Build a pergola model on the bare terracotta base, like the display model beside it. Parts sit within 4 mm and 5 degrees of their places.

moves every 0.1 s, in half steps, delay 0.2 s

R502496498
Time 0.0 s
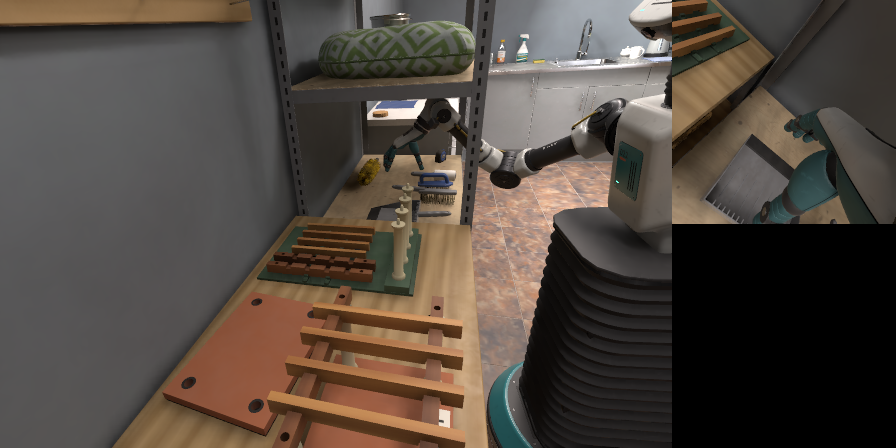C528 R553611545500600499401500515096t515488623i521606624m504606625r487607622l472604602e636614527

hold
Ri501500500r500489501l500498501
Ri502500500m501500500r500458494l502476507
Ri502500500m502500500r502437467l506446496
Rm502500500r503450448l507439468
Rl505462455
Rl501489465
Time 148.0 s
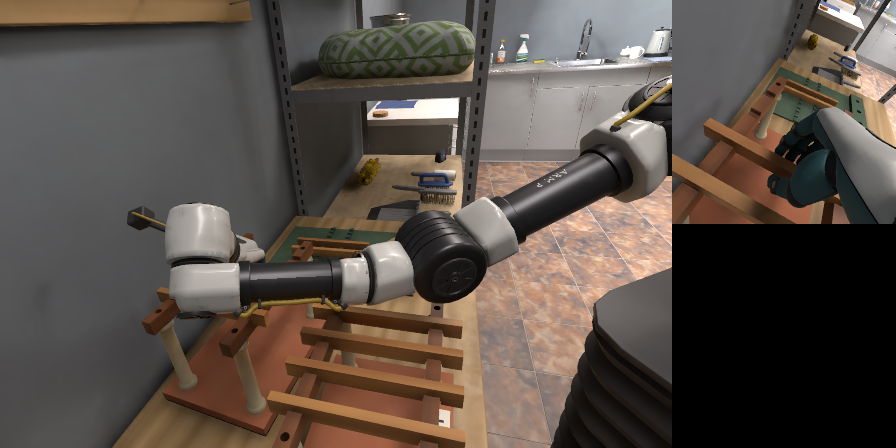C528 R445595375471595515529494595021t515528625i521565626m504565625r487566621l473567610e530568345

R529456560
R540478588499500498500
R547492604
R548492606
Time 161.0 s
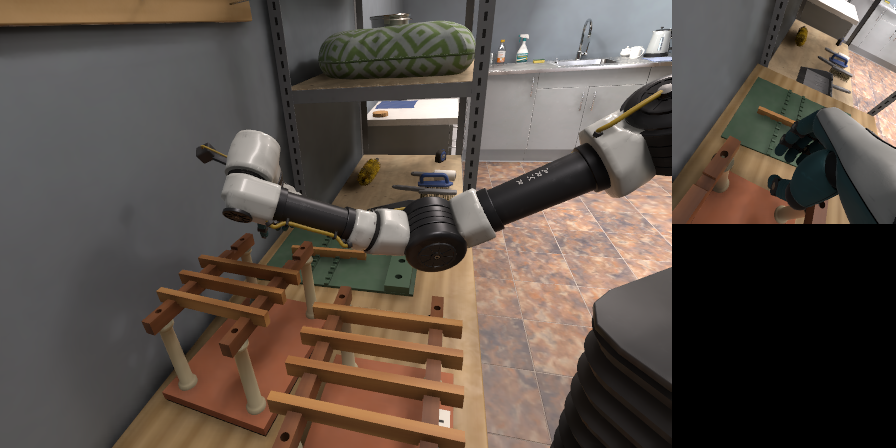C528 R461588412475596508534501594023t514528624i521566625m504566625r488567621l473568609e535577373

R548532602
R548538599500498500500
R546542595500498500500
R546548595500496500500
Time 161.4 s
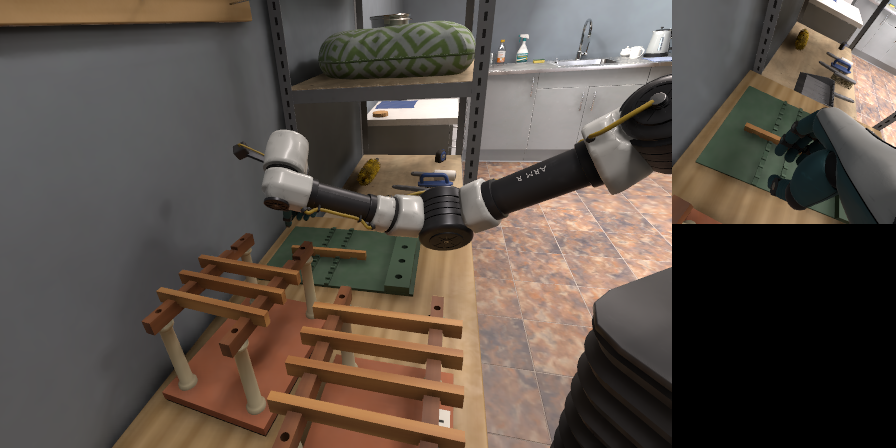C528 R470594433475596508532500595023t514528624i521566625m504566625r488567621l473568609e546581393

R544552592
R544558588500498500500
R540566581500498500500
R530576561
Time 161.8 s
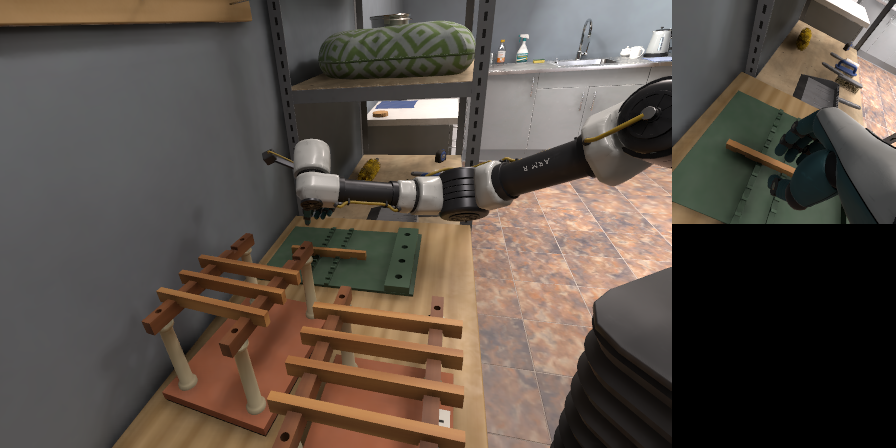C528 R478605452475597508530500595023t514528624i521566625m504566625r488567621l473568609e560578412

R519582538
R510572513
R505556502
R503528498
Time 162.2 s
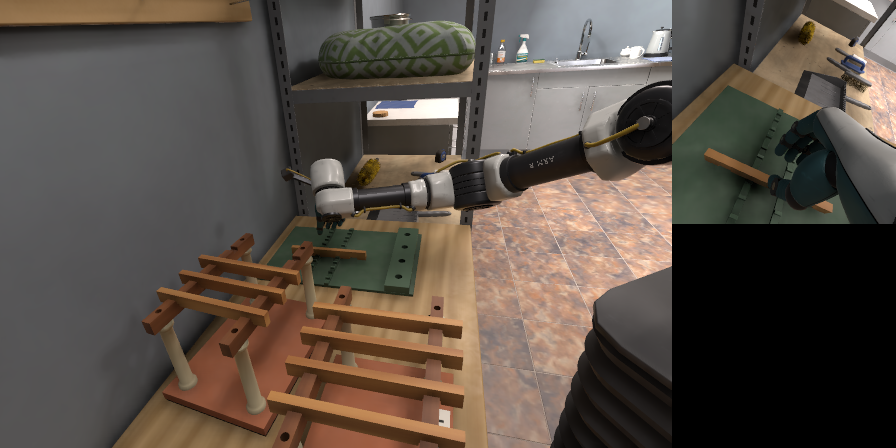C528 R483621463475597507529501596023t514528624i521566625m504566625r488567621l473568609e568577418

R503508496
hold
hold
R502510499502498499500
R501524497
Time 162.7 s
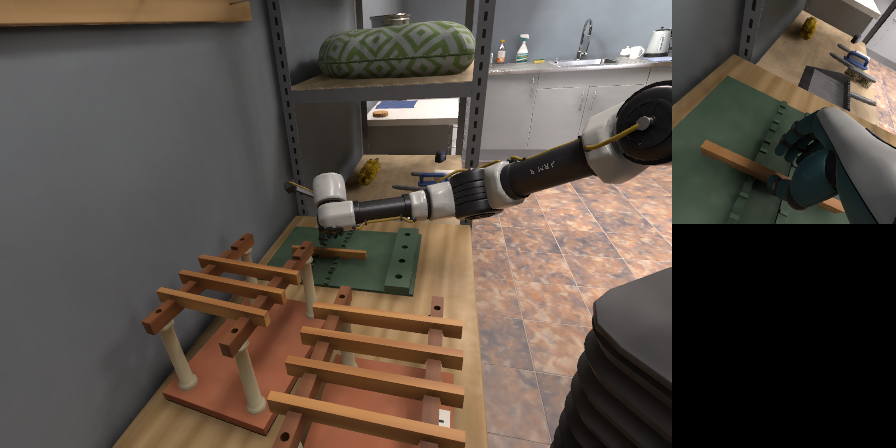C528 R483627463475596507529500596023t514528624i521566625m504566625r488567621l473568609e568581416

R501538497
R501540497
R501538497
R501528497
